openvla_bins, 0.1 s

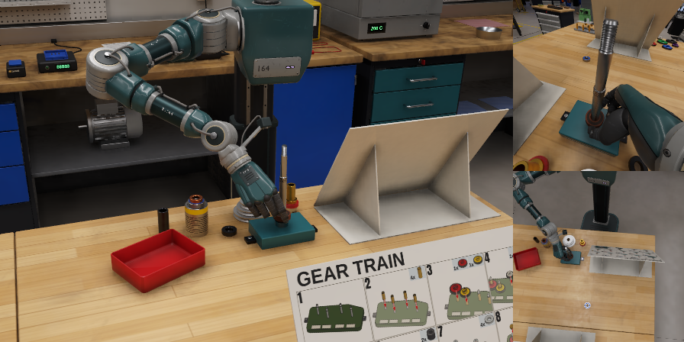R 54 96 1402, 46 73 50, 34 38 -86, 21, tips 15 21 124, 16 70 125, 7 44 66, -9 40 59, -21 41 53. Base. Camera 1583, 1 -91 -41

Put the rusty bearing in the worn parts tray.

128 123 126 128 128 128 16 128 128 128 128 128 128 128 128 128 128 128 128 128 128 127 128 128 128
